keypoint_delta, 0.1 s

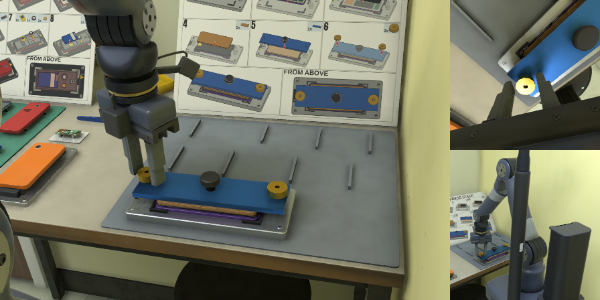R -135 403 605, 0 100 0, 75 0 -66, 36. Base. Camera 458, -3 53 85, 100 6 0

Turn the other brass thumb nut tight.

R500500500500500500500500500 B500500500
